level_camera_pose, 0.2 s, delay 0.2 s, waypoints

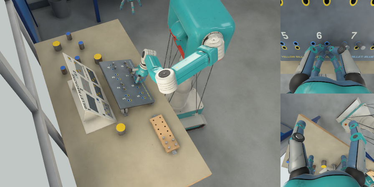R -64 1088 1428, 0 100 0, 26 0 -97, 126, tips 0 -73 123, 72 0 123, 0 72 123, -72 0 123. L -15 1228 887, -32 94 -14, -90 -25 36, 6, tips 0 9 123, 10 0 123, 0 -10 123, -10 0 122. Base. Camera 1303, 0 84 54, 100 0 0
R484772607500600500526500403126t500500500i500500500m500500500r500500500 L496807472468594486410475536006t500500500i500500500m500500500r500500500 B500500500

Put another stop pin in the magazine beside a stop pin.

L496807472469594486410475537013t500504500i504500500m500496500r496500500
